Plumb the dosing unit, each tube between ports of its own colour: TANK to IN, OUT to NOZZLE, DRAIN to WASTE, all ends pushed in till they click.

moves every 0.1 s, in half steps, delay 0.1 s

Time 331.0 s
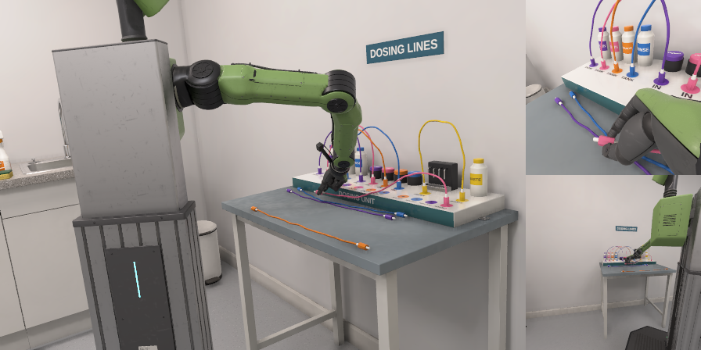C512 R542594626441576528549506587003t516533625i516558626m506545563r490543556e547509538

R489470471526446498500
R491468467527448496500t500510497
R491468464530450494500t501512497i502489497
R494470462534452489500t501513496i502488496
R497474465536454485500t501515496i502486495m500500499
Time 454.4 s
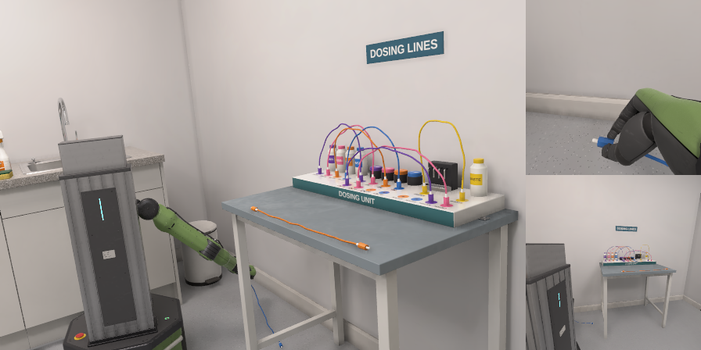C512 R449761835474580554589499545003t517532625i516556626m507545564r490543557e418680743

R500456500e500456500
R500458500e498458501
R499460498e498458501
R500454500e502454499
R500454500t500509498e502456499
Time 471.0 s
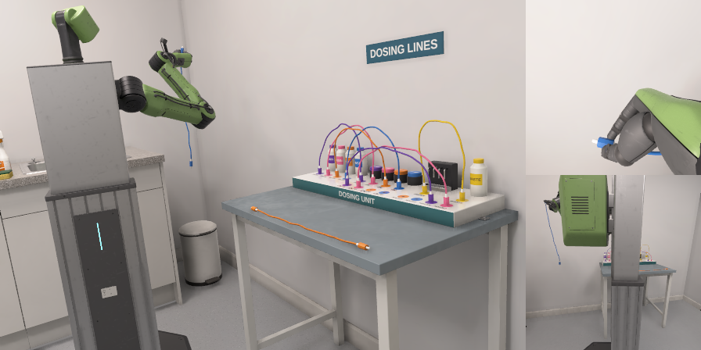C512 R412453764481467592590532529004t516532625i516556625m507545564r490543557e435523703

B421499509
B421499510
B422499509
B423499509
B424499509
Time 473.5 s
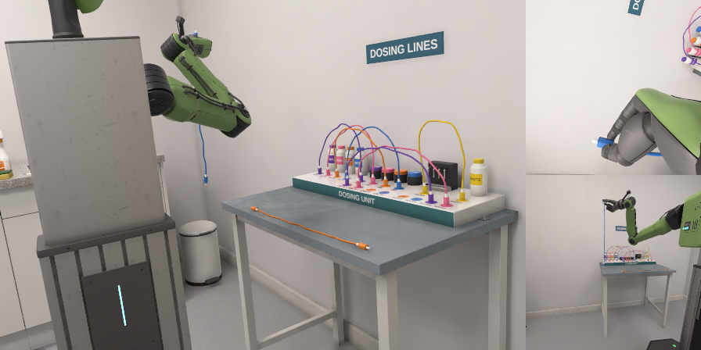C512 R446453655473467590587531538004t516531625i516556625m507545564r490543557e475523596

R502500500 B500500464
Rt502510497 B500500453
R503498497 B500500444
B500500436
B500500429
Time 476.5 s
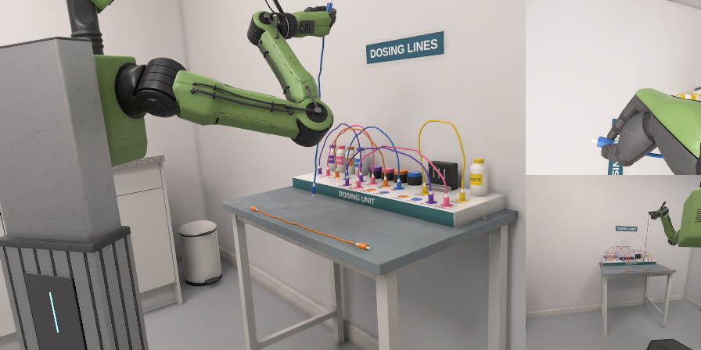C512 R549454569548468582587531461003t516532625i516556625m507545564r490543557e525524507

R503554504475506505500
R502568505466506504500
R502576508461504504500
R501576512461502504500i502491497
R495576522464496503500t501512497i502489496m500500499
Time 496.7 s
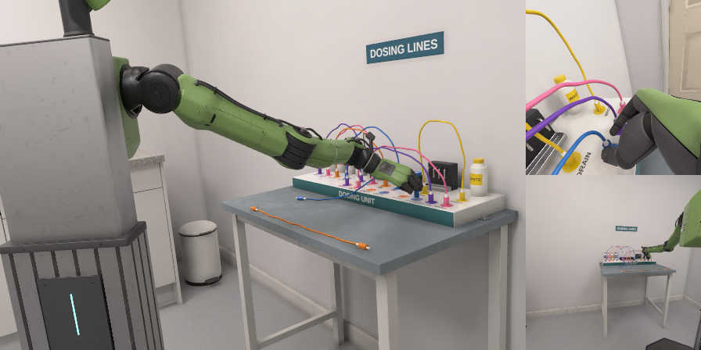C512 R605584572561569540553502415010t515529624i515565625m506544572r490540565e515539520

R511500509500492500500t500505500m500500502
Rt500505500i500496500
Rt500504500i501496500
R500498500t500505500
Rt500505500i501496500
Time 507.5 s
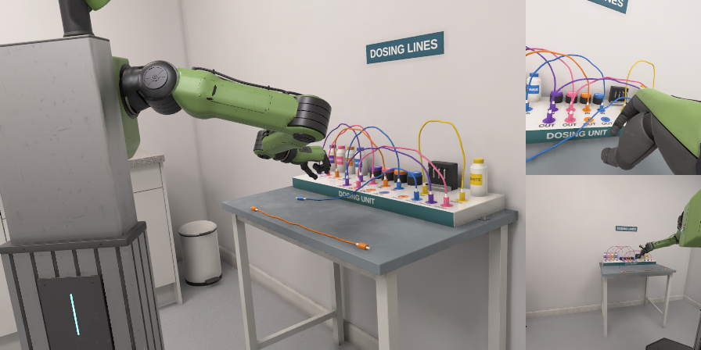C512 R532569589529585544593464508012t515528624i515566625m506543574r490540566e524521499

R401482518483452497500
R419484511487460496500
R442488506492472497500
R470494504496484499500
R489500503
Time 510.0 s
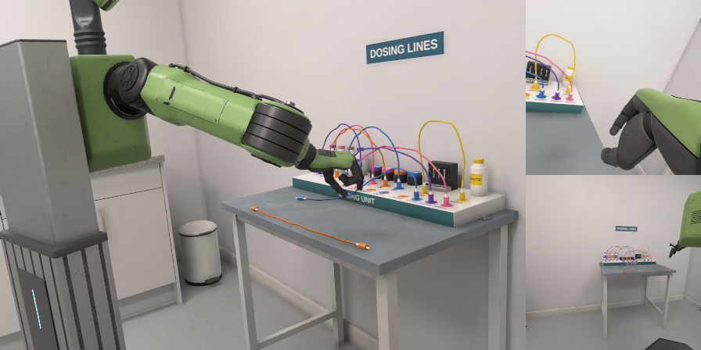C512 R548565504539589523592464486012t515528624i515566625m506543574r490540566e501520421

R500500502 B500500483
B503500494
R502500504 B512500500
R502500504 B525500501
B539500501
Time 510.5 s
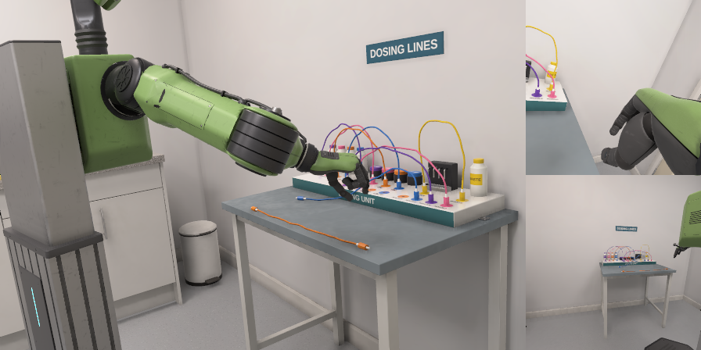C512 R549565499540589522591464481012t515528624i515566625m506543574r490540566e501523422

B550500501
B559500500
B564500500
B565500500
B563500500
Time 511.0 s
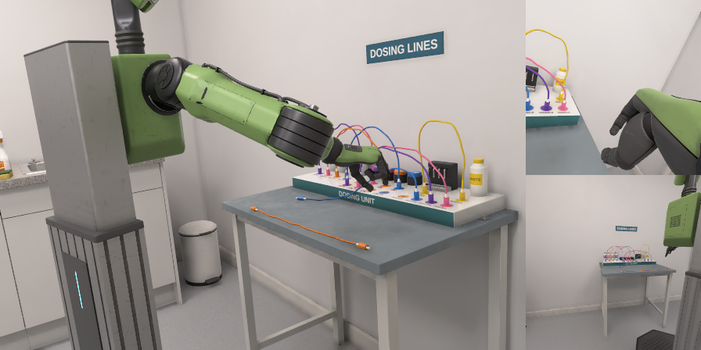C512 R569565520540589522591464482012t515528624i515566625m506543574r490540566e521522443

B557500500
B548500500
B537500500
B524500500
B510500501
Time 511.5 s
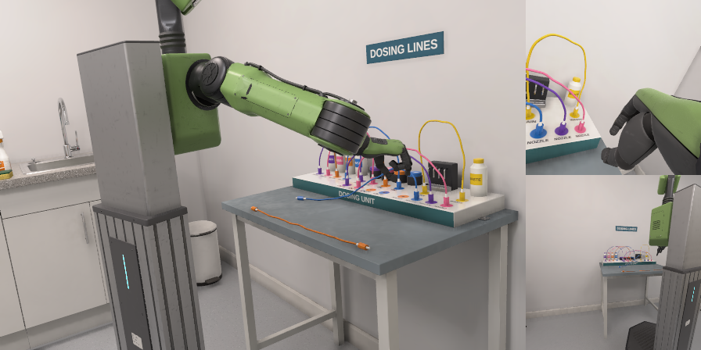C512 R587566539540589521591464482012t515528624i515566625m506543574r490540566e537523460

B501500507
B499500516
B500500528
R503502506 B500500539
R503502507 B500500549
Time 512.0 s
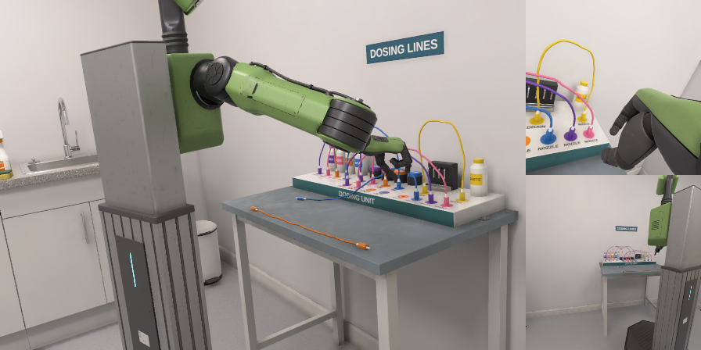C512 R587565547539589524592464486012t515528624i515566625m506543574r490540566e542523467

B500500558
B500500565
B500500572
R499500504 B500500577
B500500581
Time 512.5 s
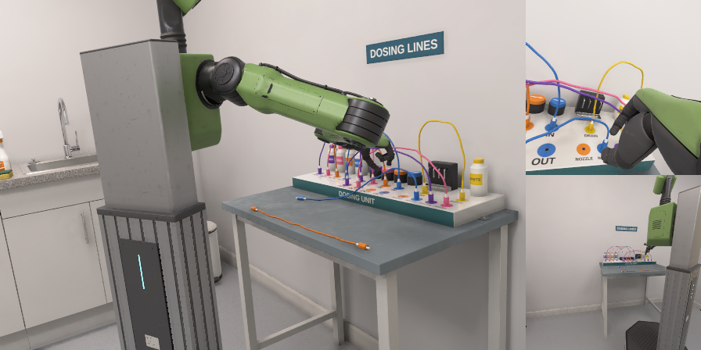C512 R580565580532589532593464507012t515528624i515566625m506543574r490540566e554524493

B500500584
B500500585
B500500584
B500500582
B500500578
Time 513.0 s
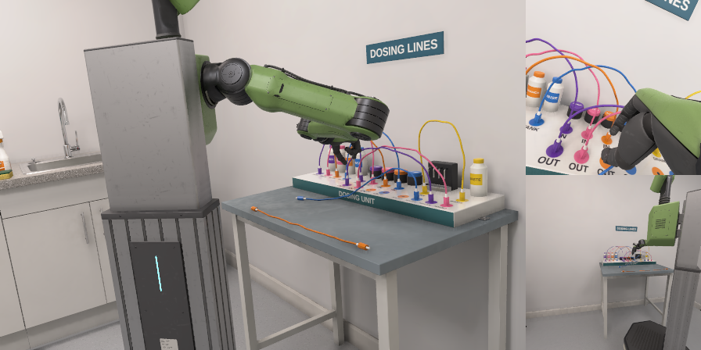C512 R561565620521589540587464535012t515528624i515566625m506543574r490540566e561525529

B500500573
B500500567
B500500559
B500500550
R502500499 B500500540
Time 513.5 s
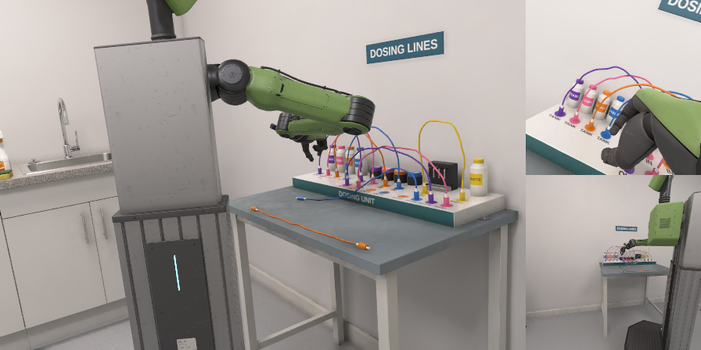C512 R536565647511589544576464554012t515528624i515566625m506543574r490540566e559525557

B500500530
B500500519
R501500497
hold
hold
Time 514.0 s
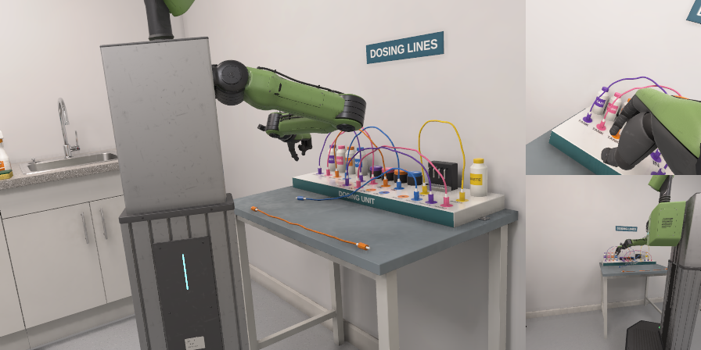C512 R528565654508589544571464560012t515528624i515566625m506543574r490540566e558523565

hold
R500500500
hold
hold
hold
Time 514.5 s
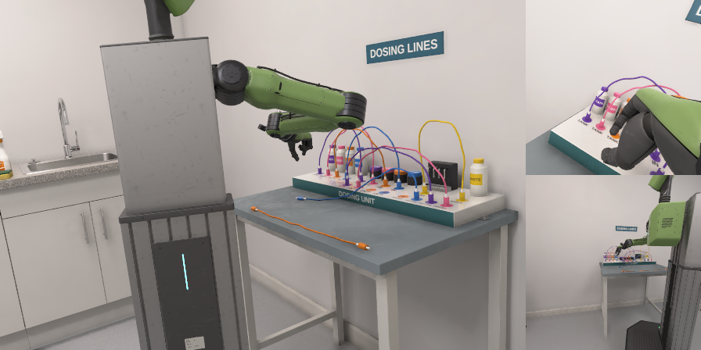C512 R528565654508589544571464560012t515528624i515566625m506543574r490540566e559523565

B497500500
B489500498
B483500497
B485500497
hold
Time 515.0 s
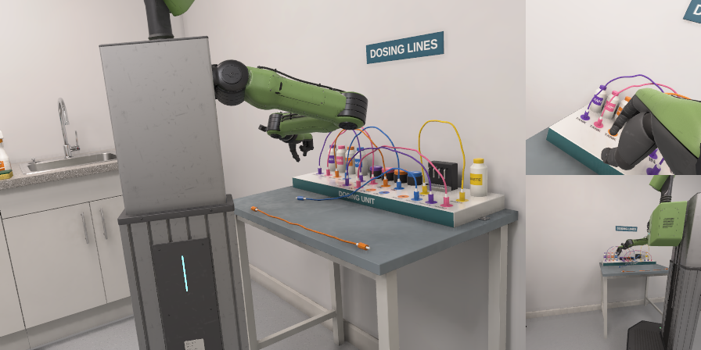C512 R529565649508589544572464560012t515528624i515566625m506543574r490540566e560523559

hold
hold
hold
hold
hold
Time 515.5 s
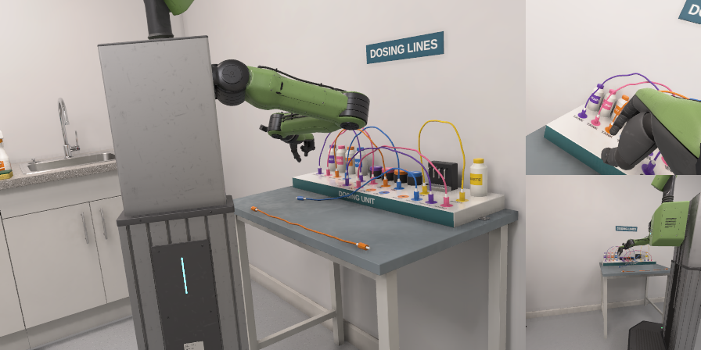C512 R529565648508589544572464559012t515528624i515566625m506543574r490540566e560523559

hold
hold
R498516489497500502500
R498534475494498506500
R504562466490498511500
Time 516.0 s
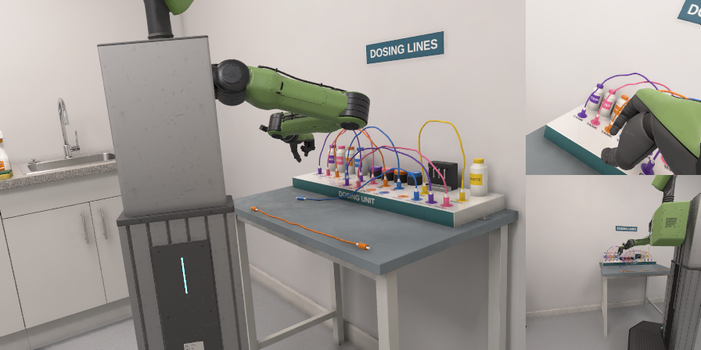C512 R529567647507590543572466560012t515528624i515566625m506543574r490540566e560520559

R512582466486496516500
R518594462483496518500
R520590464481494519500
R513578475485492521500
R505562490488488522500
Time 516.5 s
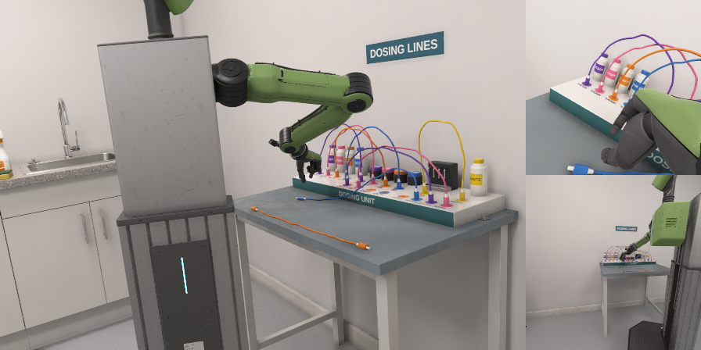C512 R532588638492595532573484566012t515528624i515566625m506543574r490540566e563507562

R501546497491488520500
R498532501496488517500
R497516502499492510500
R498504501
hold
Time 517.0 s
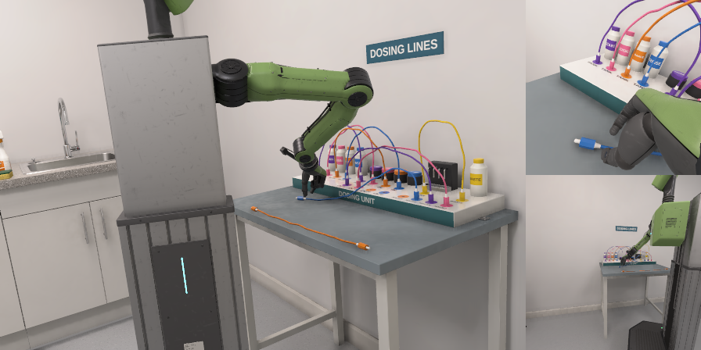C512 R532597637477594526568497573012t515528624i515566625m506543574r490540566e563507562

hold
R496506505502494506500
R490514511504488514500
R489516512506486517500
R487514513508486516500
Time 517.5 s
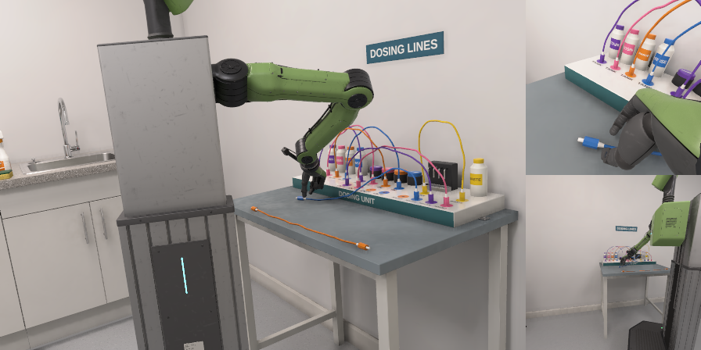C512 R530599639469592526564500577012t515528624i515566625m506543574r490540566e563511558

R486512511508484516500
R485510510510486515500
R488512508511490510500
R492514505510496505500
R495510503
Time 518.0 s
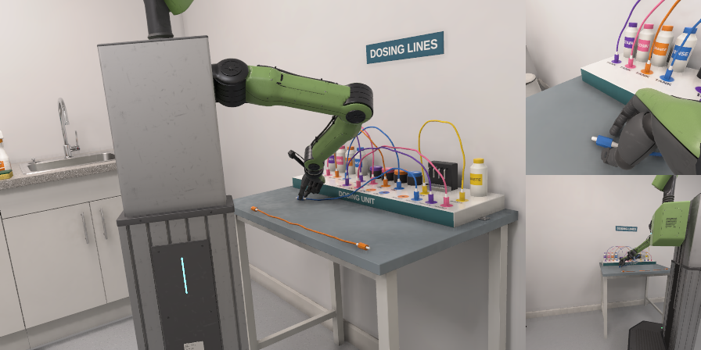C512 R527602641456585529555500583012t515528624i515566625m506543574r490540566e560522550

R498504501503500501500
Rt499500500
R500504500
hold
hold
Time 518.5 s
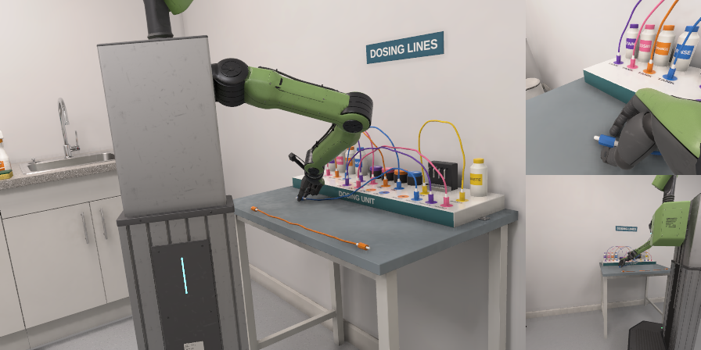C512 R526602642455584531555499583011t516529624i515566625m506543574r490540566e559524549

Rt498503500i500497500
Rt499503500i500496500
Ri500496500
Rt498504500i500496500
Ri500496500
Rt498504500i500495500
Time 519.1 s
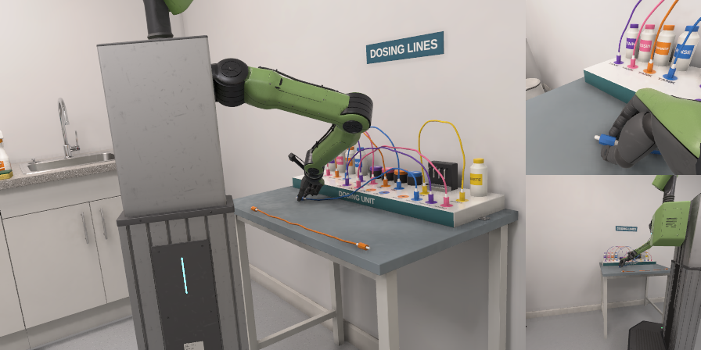C512 R526602642455584531555499583006t517531624i516561625m506543574r490540566e559524549

Rt498505500i500495500
Rt498503500i500499500
Rt499506498i501494498r500500499
Rt499512495i502488495m501500497r500500497
Rt500517493i503483493
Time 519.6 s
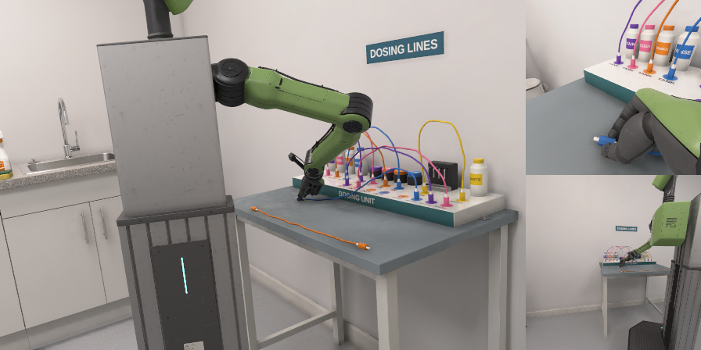C512 R526602642455584531555499583003t517533625i516558626m506543574r490540566e559524549

Ri503485494m500500497r500500497
Rm500500497r500500497
Rm500500497
Rt499516495i502485494m500500497r500500497
R503498501499502498500
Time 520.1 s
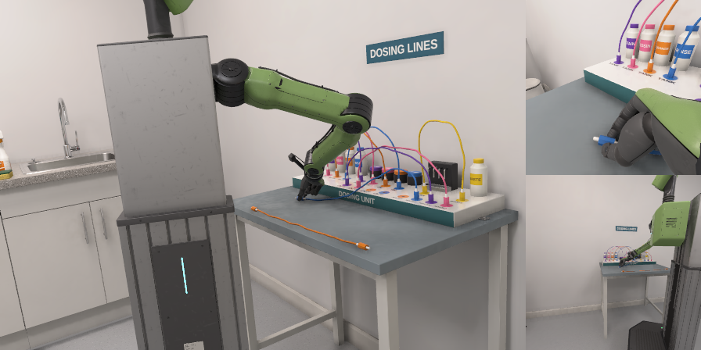C512 R526602642455584531555499583001t517534624i517557625m506544569r490540561e559524549

R503484501494504494500m500500497r500501497
R499466503490508488500t500514496i502487496m500500497r500501497
R483438514495508477500t500509498i501492498m500500497
R469418518502506466500t500508498i501493498m500500497r500501498
R474418505504502455500t500507498m500501498
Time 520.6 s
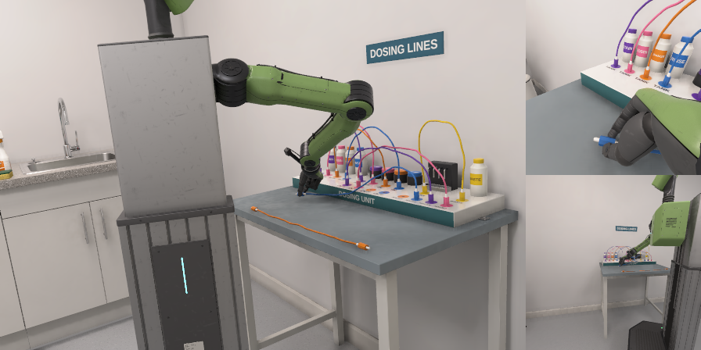C512 R525594643467590529559495581002t516534624i516558626m506544565r490541557e562512559

R490436488501498450500t501509497i502491496m500501498r500501499
R508464476494494449500t501511497i502489496r500501499
R519482474489494453500t501513496i502488495
R515490479487498458500t501511497i501490497
R504486488486500464500t501507498i501493498
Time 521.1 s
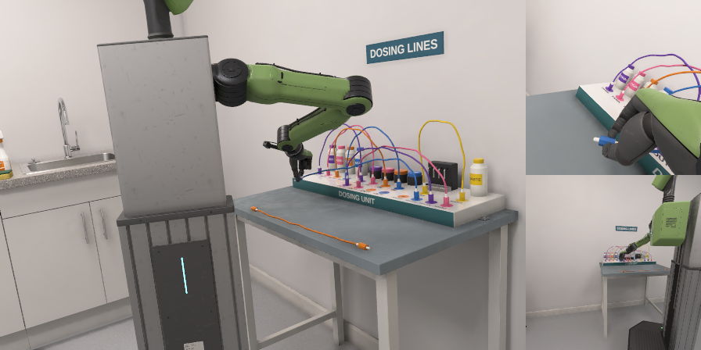C512 R526582639506596526549475583002t516534624i516558625m507545563r490543556e561520555

R500482496485500469500t501508498i501492498
R499478503482500471500t501507498i501493497
R502482503482500476500
R506486501484500482500m500500501r500500501
R507492500490498488500i501493498
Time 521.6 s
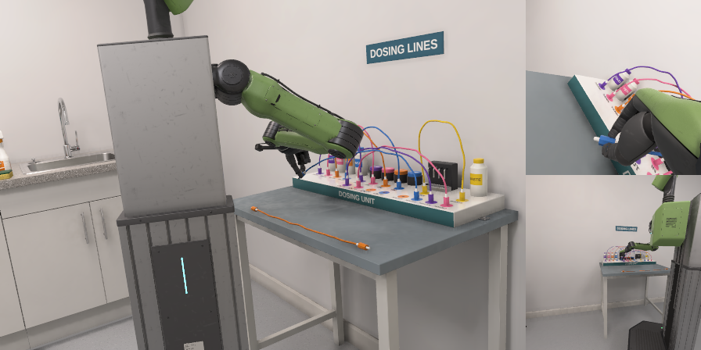C512 R527578638530595512544475587003t516534624i516558625m507545563r490543556e549544553

hold
hold
hold
hold
B500500499
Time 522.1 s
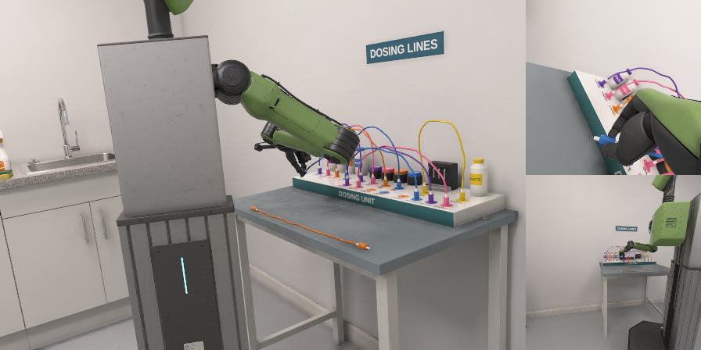C512 R528577638533594509542476588003t516534624i516559625m507545564r490543557e549545554

B497500491
B492500477
R501500497500502500500 B487500459
R503498493 B482501444
B479501433
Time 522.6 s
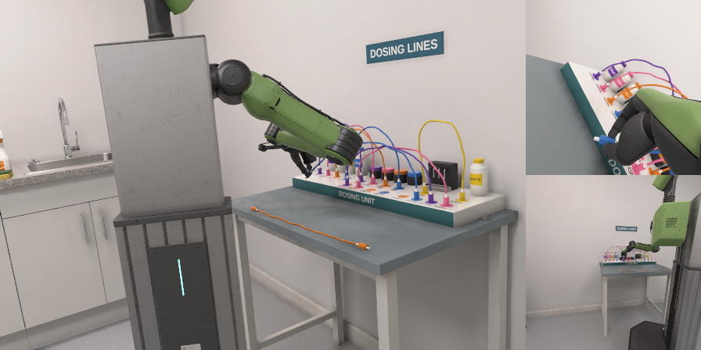C512 R537578627534594506549477584003t516534624i516559625m507545564r490543557e551545538

B476502428
B476502427
R499500499 B477502430
B480501438
B483501449
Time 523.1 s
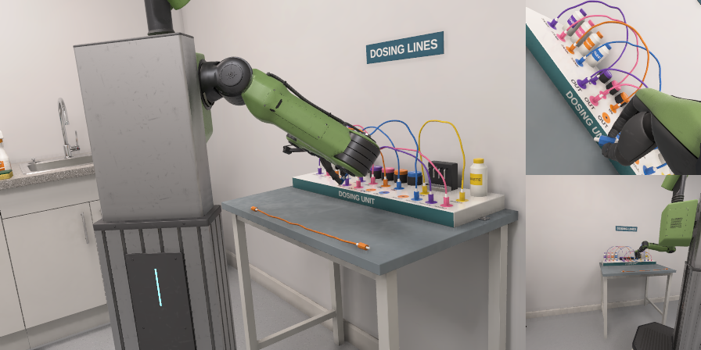C512 R558578587534594498569477569003t516534624i516558625m507545564r490543557e550544498

B488501464
R499498504 B494500480
hold
R500500507
hold
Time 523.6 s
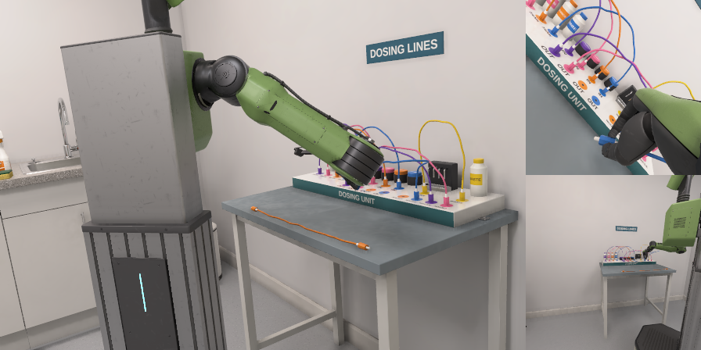C512 R563577572534594495575476562003t517534624i516558625m507545564r490543557e547545488

R498500499
hold
hold
hold
hold
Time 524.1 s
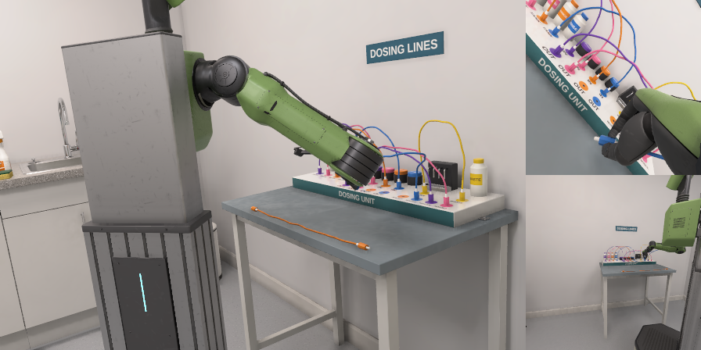C512 R563577573534594495575477562003t517534624i516558625m507545564r490543557e547545488

R508496510496492495500
R516494520491482489500
R527492532485470483500
R534492539481462478500
R538494544479458474500t502508498i501492498
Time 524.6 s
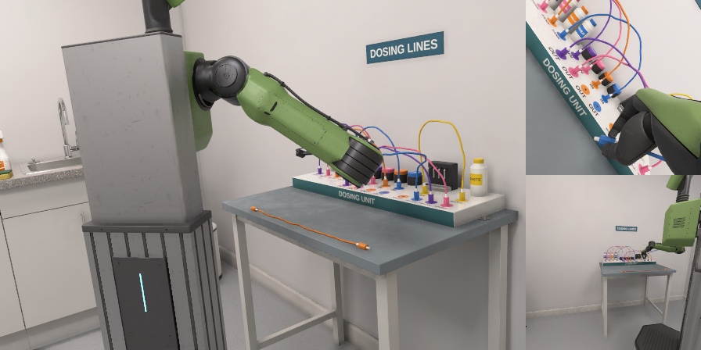C512 R567576578543590493562476575003t517534624i516558625m507545564r490543557e548545490

R538496544479456474500t502509497i501490497
R535496542480456472500t502511496i502488496m500500499r500500499
R533494541481458471500t501513496i502487495
R530496541481460471500t501514495i503485494
R530498541480460468500t501516495i503484494
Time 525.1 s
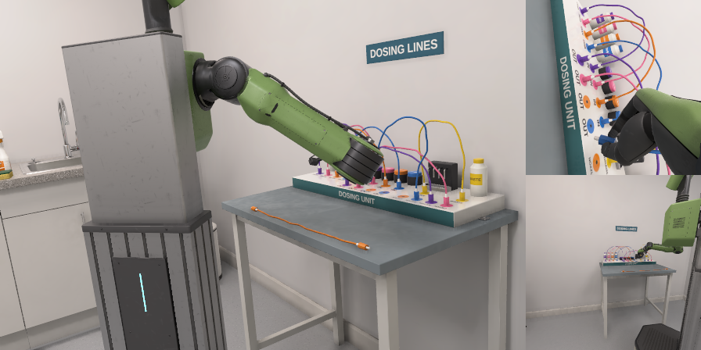C512 R578574589565576498524482595002t518534624i516558625m507545563r490543556e548547493

R529506540481458466500
R528514538483460467500
R528528533484464470500
R526540529486470474500
R523548523491480485500
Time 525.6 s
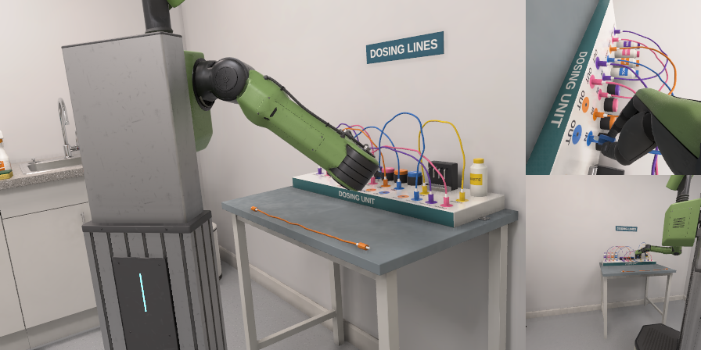C512 R586578599582556512488496599002t518535624i516558625m507545563r490543556e545552496

R519546515t500513496i502486495
R510530507t500507498i501491497
R503512502t499506498i500493497
hold
Ri501493498m500500501r500500501
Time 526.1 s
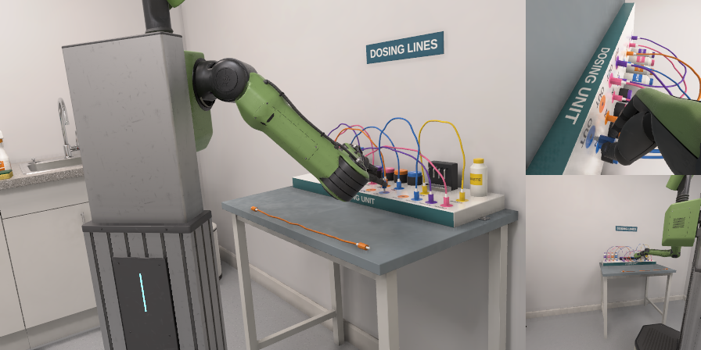C512 R589585602584553516482499598003t518534624i516558625m507545563r490543556e542556499

Rt500507498
hold
hold
hold
R499500502499506502500
